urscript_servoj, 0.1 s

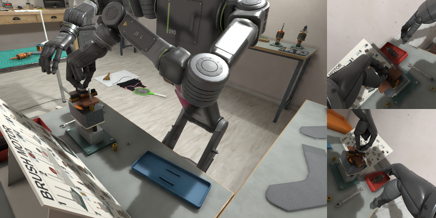R joints 65 80 -76 124 64 -30 20, 433 -245 1022, 26 17 -95, 78 54 31, 96, tips 15 -12 123, 21 106 124, 4 106 125, -13 107 122, -29 105 102. L joints 69 12 -71 107 35 -91 68, 444 -71 1033, 5 -8 -100, -96 26 -7, 0, tips 14 -40 123, 24 -57 125, 7 -53 122, -10 -43 56, -22 -42 51. Torso joints 359. Base. Camera 694 490 1303, -64 -56 -52, -69 72 6
servoj([1.1374, 1.3954, -1.3258, 2.1697, 1.1096, -0.5223, 0.3556]) # right
rq_move(0) # right
set_thumb([0.015, -0.012, 0.123]) # right
set_index([0.021, 0.106, 0.124]) # right
set_middle([0.004, 0.106, 0.125]) # right
set_ring([-0.013, 0.107, 0.122]) # right
set_little([-0.029, 0.105, 0.102]) # right
servoj([1.1997, 0.2139, -1.2448, 1.8756, 0.6143, -1.5962, 1.1848]) # left
rq_move(255) # left
set_thumb([0.014, -0.040, 0.123]) # left
set_index([0.024, -0.057, 0.125]) # left
set_middle([0.007, -0.053, 0.122]) # left
set_ring([-0.010, -0.043, 0.056]) # left
set_little([-0.022, -0.042, 0.051]) # left
set_torso([0.359])
set_base([0.000, 0.000, 0.0000])

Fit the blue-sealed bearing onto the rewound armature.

servoj([1.1388, 1.3934, -1.3263, 2.1643, 1.1163, -0.5226, 0.3492]) # right
rq_move(2) # right
set_thumb([0.015, -0.013, 0.123]) # right
set_little([-0.028, 0.104, 0.102]) # right
servoj([1.2125, 0.1718, -1.3149, 1.8458, 0.5637, -1.6494, 1.1761]) # left
rq_move(254) # left
set_thumb([0.017, -0.051, 0.119]) # left
set_index([0.023, -0.051, 0.123]) # left
set_middle([0.006, -0.051, 0.123]) # left
set_little([-0.021, -0.042, 0.051]) # left
